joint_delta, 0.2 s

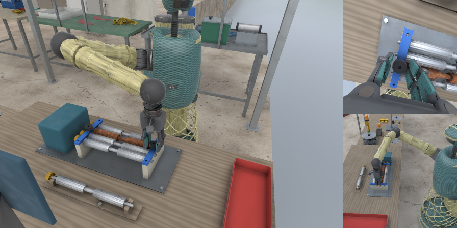R joints 119 31 69 95 -66 -83 -101, 763 -68 115, 0 0 -100, -35 -94 0, 42. Torso joints 453. Base. Camera 1387 -12 703, -81 1 -58, -1 100 4

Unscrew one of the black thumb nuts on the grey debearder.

R526491465499524523753500 B500500500
